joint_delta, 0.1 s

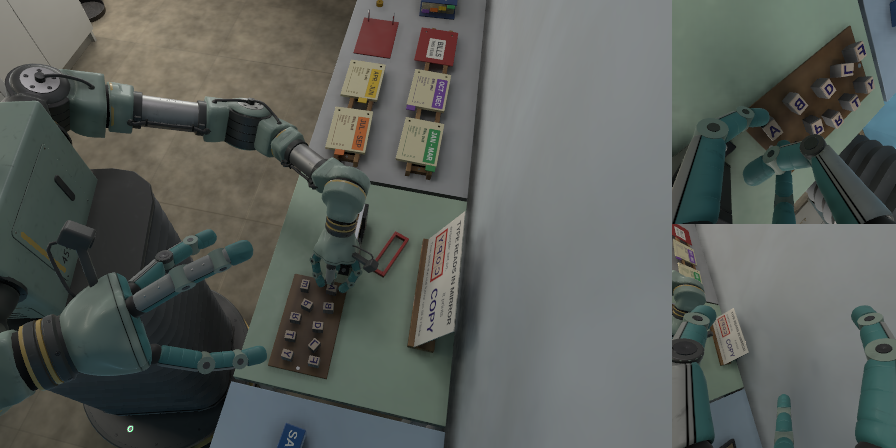R joints 2 113 38 140 -121 43 -54, 431 -220 528, 88 43 -20, 47 -82 32, 142, tips 0 -82 147, 71 41 147, -71 41 147. L joints 65 14 -66 72 -126 100 -89, 536 -27 44, -15 -44 -88, -29 -84 47, 38, tips 0 -28 102, 23 -13 146, -23 -13 146. Torso joints 350. Camera 526 -412 959, 3 51 -86, 100 -6 0

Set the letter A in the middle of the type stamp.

L495499499494500493497500t500500500i499501500m501501500
